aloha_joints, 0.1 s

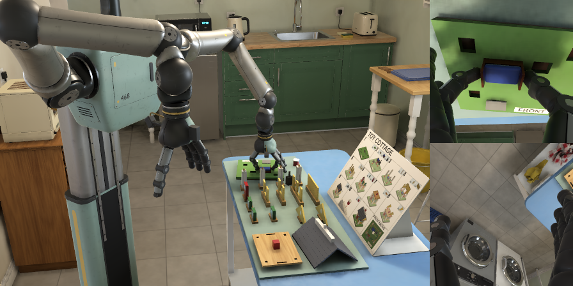R joints 138 40 -129 110 -73 31 62, 496 -252 1242, 0 0 -100, 0 100 0, 126, tips 0 -75 145, 23 74 147, 0 74 147, -23 74 147. L joints 59 91 -111 98 -42 -14 123, 243 607 847, -5 14 -99, -88 -48 -2, 49, tips 0 35 145, 23 -82 144, 0 -32 146, -23 -83 143. Torso joints 884. Base. Camera 1114 -978 1722, -54 75 -39, 82 57 -3
[1.036, 1.592, -1.939, 1.714, -0.732, -0.243, 2.155, 0.39, 0.000, 0.035, 0.145, 0.023, -0.082, 0.144, 0.000, -0.032, 0.146, -0.023, -0.083, 0.143, 2.416, 0.700, -2.260, 1.928, -1.277, 0.545, 1.089, 1.00, 0.000, -0.075, 0.145, 0.023, 0.074, 0.147, 0.000, 0.074, 0.147, -0.023, 0.074, 0.147, 0.884, 0.000, 0.000, 0.000]

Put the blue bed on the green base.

[1.049, 1.620, -1.917, 1.741, -0.767, -0.247, 2.152, 0.47, 0.000, 0.041, 0.145, 0.023, -0.093, 0.137, 0.000, -0.038, 0.146, -0.023, -0.093, 0.137, 2.416, 0.701, -2.260, 1.929, -1.277, 0.544, 1.089, 1.00, 0.000, -0.075, 0.145, 0.023, 0.074, 0.147, 0.000, 0.074, 0.147, -0.023, 0.074, 0.147, 0.884, 0.000, 0.000, 0.000]
